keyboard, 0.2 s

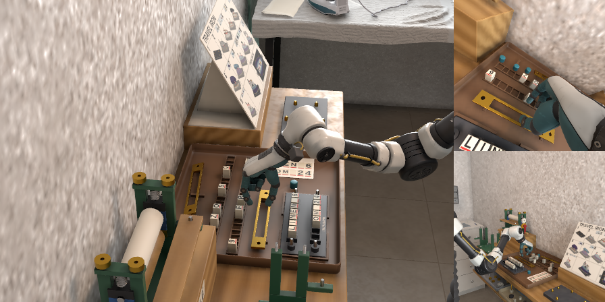R 70 944 1257, 0 99 -12, -99 2 13, 16, tips 15 25 124, 16 68 125, 7 44 73, -10 40 65, -21 39 58. Base. Camera 1874, 0 54 84, 100 1 0

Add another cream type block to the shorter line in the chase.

> a45 f1 w13 k2 middle 0 -1 1 ring 0 0 1
